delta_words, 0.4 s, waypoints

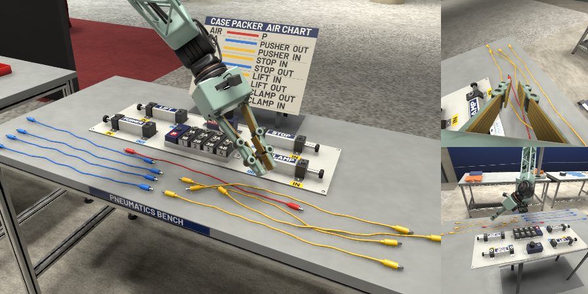R 118 465 742, 53 71 -47, -80 23 -55, 21. Camera 567, 1 49 87, 100 -3 0

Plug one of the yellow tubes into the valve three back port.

R left 28 up 11 away 7 tipaway 12 cw 23 tipright 3
